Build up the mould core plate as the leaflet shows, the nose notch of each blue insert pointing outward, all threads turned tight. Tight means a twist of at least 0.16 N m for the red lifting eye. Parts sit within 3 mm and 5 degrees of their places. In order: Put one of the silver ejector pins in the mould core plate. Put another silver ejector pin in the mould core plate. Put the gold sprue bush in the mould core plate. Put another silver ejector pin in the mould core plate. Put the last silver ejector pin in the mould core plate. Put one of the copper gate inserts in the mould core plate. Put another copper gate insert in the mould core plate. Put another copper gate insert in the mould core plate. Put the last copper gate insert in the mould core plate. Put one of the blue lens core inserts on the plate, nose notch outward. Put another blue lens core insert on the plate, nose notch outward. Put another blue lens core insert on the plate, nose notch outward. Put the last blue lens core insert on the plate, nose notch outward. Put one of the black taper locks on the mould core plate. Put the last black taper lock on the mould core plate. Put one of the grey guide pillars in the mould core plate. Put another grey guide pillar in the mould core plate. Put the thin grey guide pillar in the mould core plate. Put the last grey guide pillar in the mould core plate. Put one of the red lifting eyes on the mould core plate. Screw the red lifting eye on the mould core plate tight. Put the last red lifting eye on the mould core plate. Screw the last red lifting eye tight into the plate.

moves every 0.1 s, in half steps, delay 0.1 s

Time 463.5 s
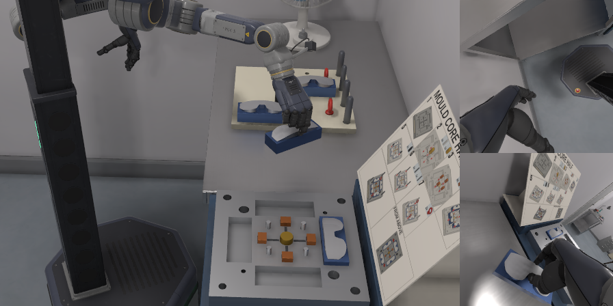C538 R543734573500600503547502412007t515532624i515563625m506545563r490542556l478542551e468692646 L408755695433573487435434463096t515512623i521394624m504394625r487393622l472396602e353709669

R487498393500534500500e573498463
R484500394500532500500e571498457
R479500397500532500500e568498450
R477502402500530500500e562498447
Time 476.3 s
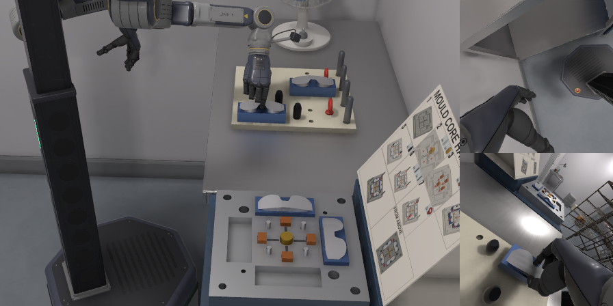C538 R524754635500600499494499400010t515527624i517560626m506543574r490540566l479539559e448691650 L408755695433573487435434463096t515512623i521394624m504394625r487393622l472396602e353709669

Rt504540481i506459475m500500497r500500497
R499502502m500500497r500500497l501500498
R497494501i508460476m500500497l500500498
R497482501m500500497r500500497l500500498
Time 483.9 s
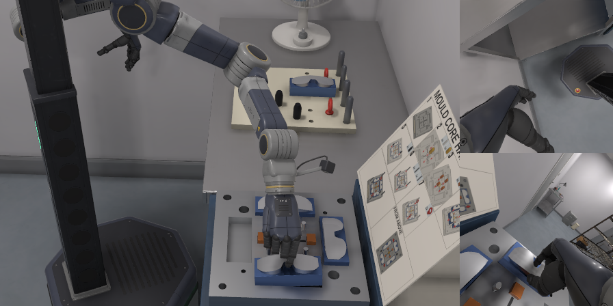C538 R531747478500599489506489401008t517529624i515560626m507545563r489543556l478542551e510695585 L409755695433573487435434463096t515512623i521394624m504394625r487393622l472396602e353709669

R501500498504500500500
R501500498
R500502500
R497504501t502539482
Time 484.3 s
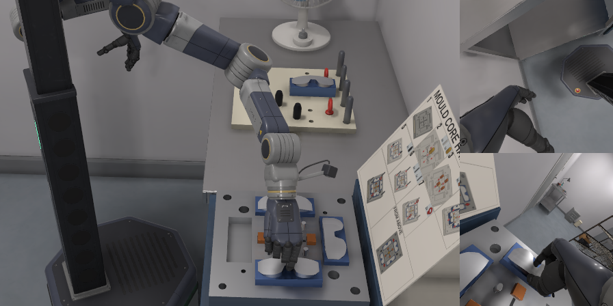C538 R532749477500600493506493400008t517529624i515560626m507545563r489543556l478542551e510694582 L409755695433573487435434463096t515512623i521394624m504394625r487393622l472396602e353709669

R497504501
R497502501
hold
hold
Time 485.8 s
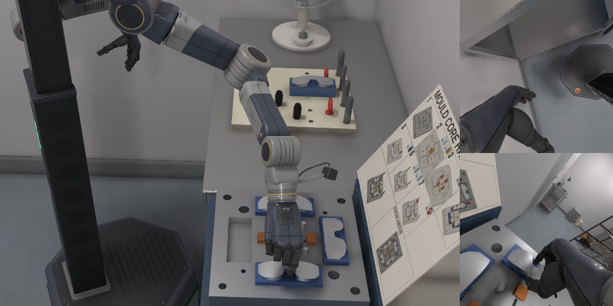C538 R532749477501600494506494400021t516521624i515569626m507545565r490542558l478541552e511694582 L409755695433573487435434463096t515512623i521394624m504394625r487393622l472396602e353709669

R505458552500478500500m499500506l500500503
R510466577498466499500m499500505r500499505l500500502
R513476596500458500500r500500502
R514484605499454502500m500500502r500500502l501500502
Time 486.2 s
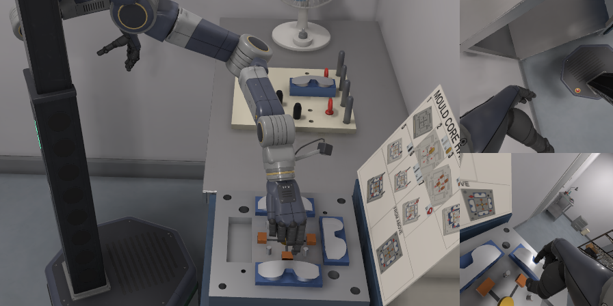C538 R534741487502600493522493403022t516521624i515572625m506544572r490540564l478540557e511692592 L408755695433573487435434462096t515512623i521394624m504394625r487393622l472396602e353709669

R516488606500452500500m500500501e465524576
R516492606500452500500e461522570
R516496606500452500500l500499501e453526563
R515500607501452503500e447528556
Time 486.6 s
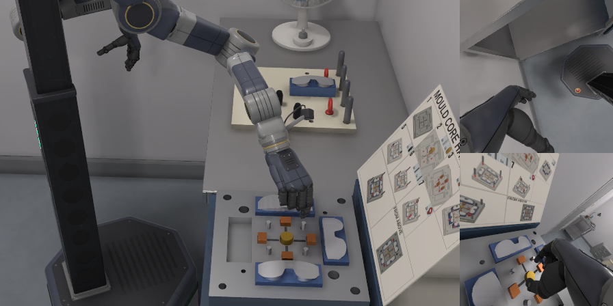C538 R538738511504600493555492417022t516521624i515572625m506544574r490540566l479540559e503697609 L408755695433573487435434463096t515512623i521394624m504394625r487393622l472396602e353709669

R515502607501452503500e446526549
R516502606502452501500e446522543
R516502606502450501500e448520539
R516504606501450503500e448518533
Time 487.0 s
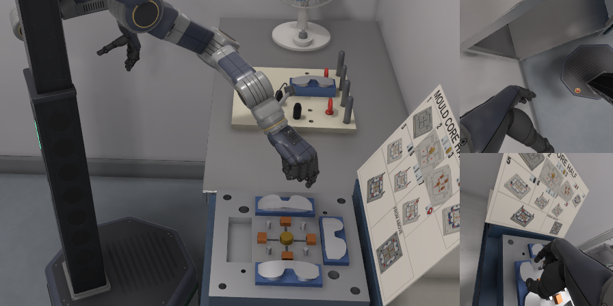C538 R542738535505600493581492442022t516521624i515572625m506544574r490540566l478539560e490703621 L408755695433573487435434463096t515512623i521394624m504394625r487393622l472396602e353709669

R516504606501452503500e449516529
R516502606502452501500e454514524
R516502606502452501500e457512521
R516502606501452503500e463508517
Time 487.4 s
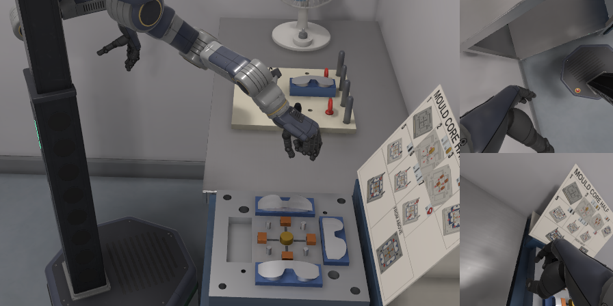C538 R545739558506600495597493477022t516521624i515572625m506544574r490540566l478539560e479707628 L408755695433573487435434463096t515512623i521394624m504394625r487393622l472396602e353709669

R518502606501452503500e467506513
R516502606499452502500e472506510
R517502604499452502500e479504509
R517502604501452503500e487500506
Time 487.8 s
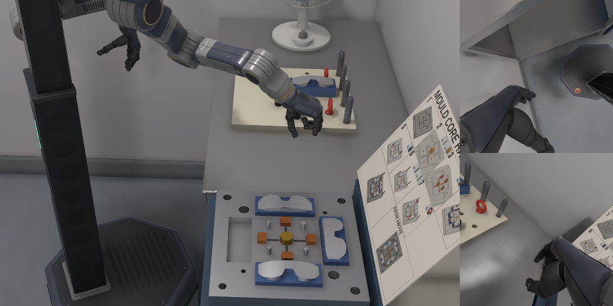C538 R549740582506600497599494514022t516521624i515572625m506544574r490540566l478539560e470709631 L408755695433573487435434463096t515512623i521394624m504394625r487393622l472396602e353709669

R517502604501452503500e493496506
R517502604501454503500e500496506
R517500604501454503500e504494506
R517500604499452502500e510488506
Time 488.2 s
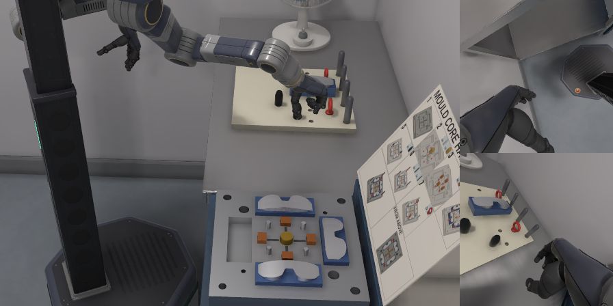C538 R553740603505600498589496545022t516521624i515572625m506544574r490540566l478539560e469708633 L408755695433573487435434463096t515512623i521394624m504394625r487393622l472396602e353709669

R517500604499452502500e517484507
R517502604501452503500e523482507
R517502604501452503500e527478507
R518502604501454503500e533476505
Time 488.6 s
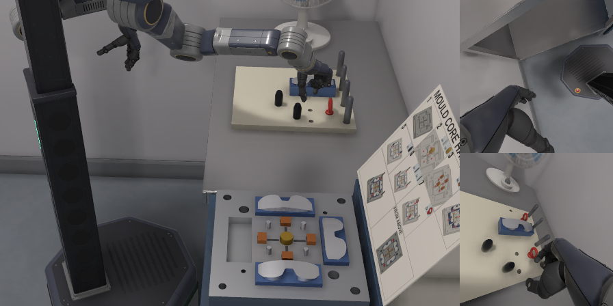C538 R557741630503600499564499577022t516521624i515572625m506544574r490540566l478539560e472705634 L408755695433573487435434463096t515512623i521394624m504394625r487393622l472396602e353709669

R518504604501454503500e537472504
R517508602501454503500e542466502
R516510599502454501500
R514514588502460501500
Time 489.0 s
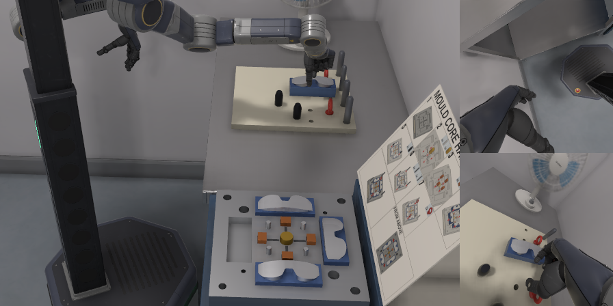C538 R561742654501600499532501595022t516521624i515572625m506544574r490540566l478539560e481698635 L408755695433573487435434463096t515512623i521394624m504394625r487393622l472396602e353709669

R512518572502468501500
R508520549502478501500
R504520527502488501500
R500512511500494500500
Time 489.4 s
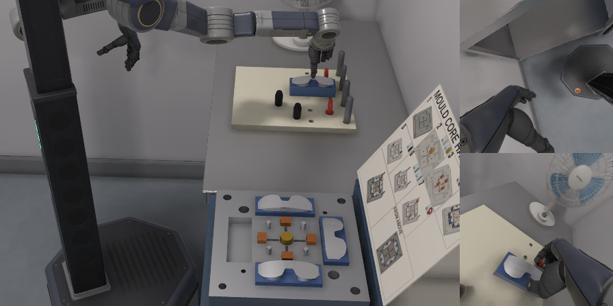C538 R564746670499600499506501600022t516521624i515572625m506544574r490540566l478539560e491691632 L408755695433573487435434463096t515512623i521394624m504394625r487393622l472396602e353709669

R499502502501498498500
hold
hold
hold
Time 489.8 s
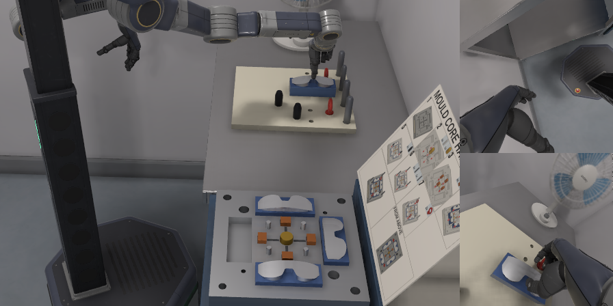C538 R564748672500600499503501600022t516521624i515572625m506544574r490540566l478539560e493691631 L408755695433573487435434463096t515512623i521394624m504394625r487393622l472396602e353709669

hold
R499500497
R500502496
hold
hold
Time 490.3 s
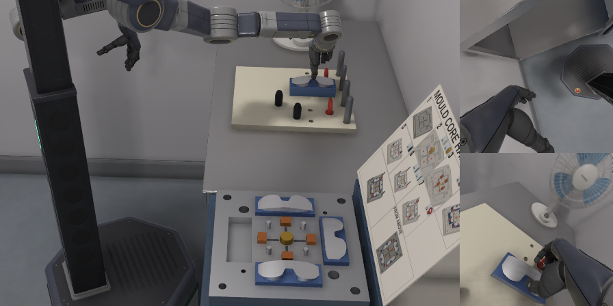C538 R564749671500600499504501600022t516521624i515572625m506544574r490540566l478539560e493691631 L408755695433573487435434463096t515512623i521394624m504394625r487393622l472396602e353709669

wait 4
R499504497502502501500
R499510497
R498516499
R498520499
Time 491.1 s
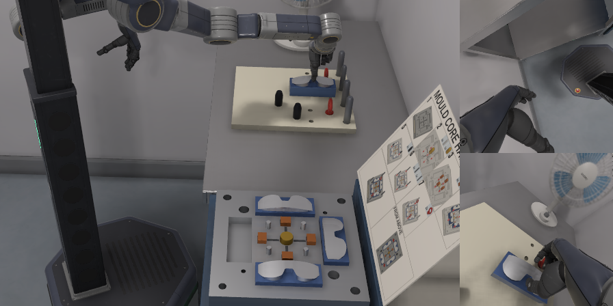C538 R564750671499600500504500600022t516521624i515572625m506544574r490540566l478539560e493691630 L408755695433573487435434463096t515512623i521394624m504394625r487393622l472396602e353709669

R497518497
R499512497
R498506499
hold
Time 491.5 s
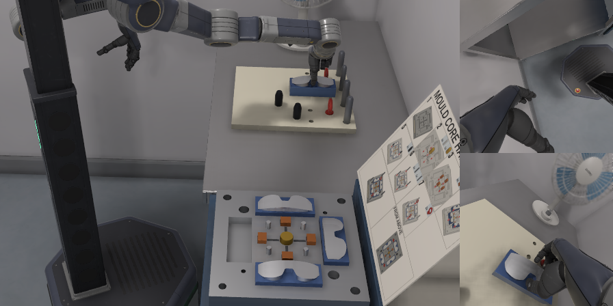C538 R564754671499600500504500600022t516521624i515572625m506544574r490540566l478539560e493692629 L408755695433573487435434463096t515512623i521394624m504394625r487393622l472396602e353709669

Rt499501500
hold
Rt500504500i500497500
Ri500496500
R499500497501500498500t500505500
Rt500504500i499496500
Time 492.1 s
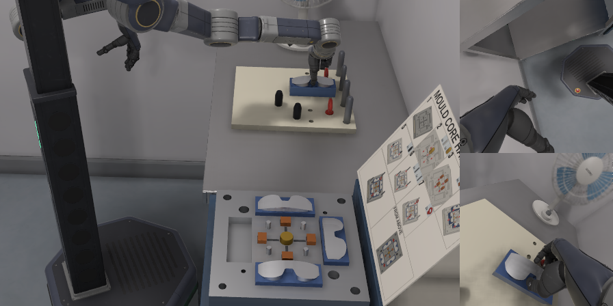C538 R564754671499600500504500600018t515523624i516570625m506544574r490540566l478539560e493692629 L408755695433573487435434463096t515512623i521394624m504394625r487393622l472396602e353709669

Rt500504500i500496500
Rt500504500i500496500
Rt500504500i500495500
Rt500505500i500498500
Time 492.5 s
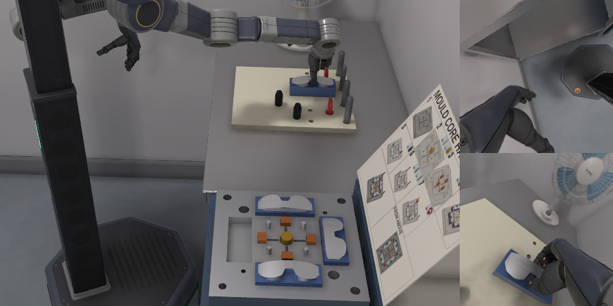C538 R564754671500600500504500600014t515526624i515566626m506544574r490540566l478539560e493693629 L408755695433573487435434463096t515512623i521394624m504394625r487393622l472396602e353709669

Rt500505500i499500500
Rt500505500
Rt500505500
Rt500506500
Rt500508498i501491498
Rt502523491i504475491m500500497r500500498l501501498
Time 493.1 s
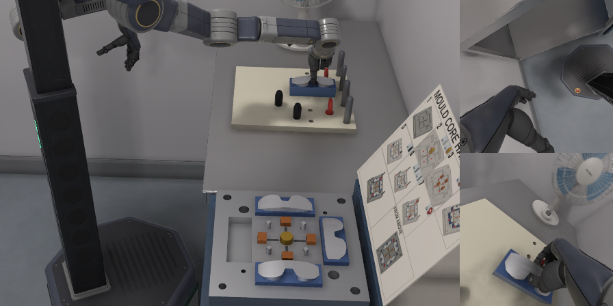C538 R564754671500600500504500600010t515531625i515567626m506544574r490540566l478539560e493692629 L408755695433573487435434463096t515512623i521394624m504394625r487393622l472396602e353709669

Rt504536482i507463482r500500497
Rt505540479i508461479m500500497l501501497
Rm500500497r500500497
Rm500500497r500500497l501500498
R498498499i508461479m500500497l500500498
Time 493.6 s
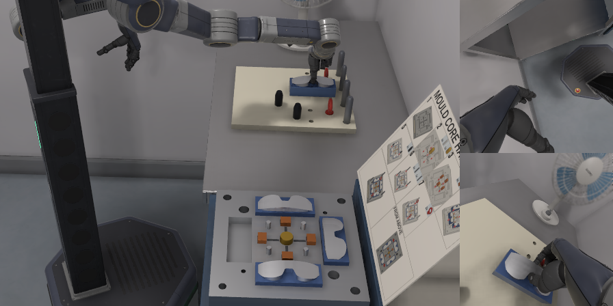C538 R564754671500600500504500600006t515533624i515564625m506544570r490540562l479540556e493693629 L408755695433573487435434463096t515512623i521394624m504394625r487393622l472396602e353709669

R498486499m500500497r500500497l500500498
R498472499
R500450500m500500497r500501497l500501498
R498434495500502500500
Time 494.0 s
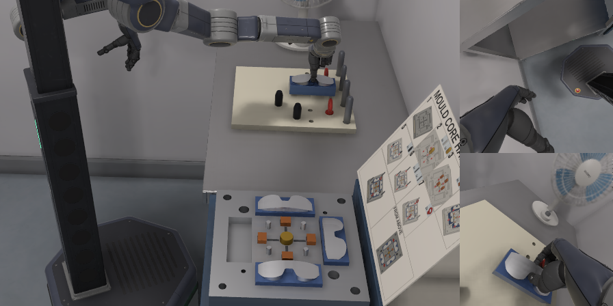C538 R564751671500600500504500600006t515533624i515564625m506544567r490540559l479540554e492693630 L409755695433573487435434463096t515512623i521394624m504394625r487393622l472396602e353709669

R490426470500508500500m500500497r500501498l500501498e482490523
R486430443500516500500e474502522
R482440422500520500500e473512513
R481450408499524502500m500501499r500501499l500501499e478516506
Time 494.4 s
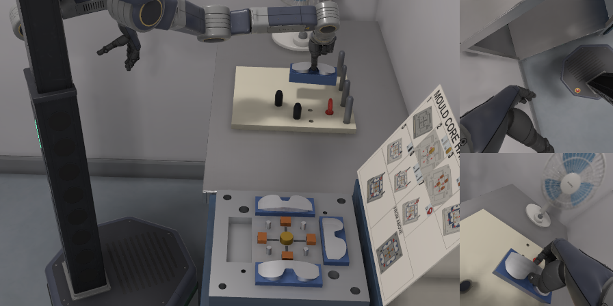C538 R563737663500600501513499599006t515533624i515564625m506544563r490541557l478541552e488692634 L408755695433573487435434463096t515512623i521394624m504394625r487393622l472396602e353709668

R478464400499526502500e480520501
R475480395499526502500e483524495
R474490393499528502500e487524490
R472492394499528504500e492520488
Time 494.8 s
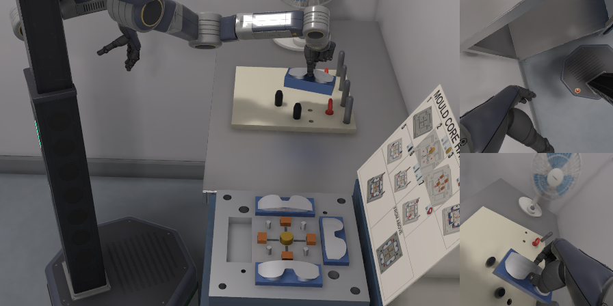C538 R558731641500600501532499595007t515533624i515564625m506545563r490542556l478542551e483697635 L408755695433573487435434463096t515512623i521394624m504394625r487393622l472396602e353709669

R472492394497528503500e495518485
R472494394497528501500e500518483
R469494395499526502500e506516481
R467494394499526502500e511514478
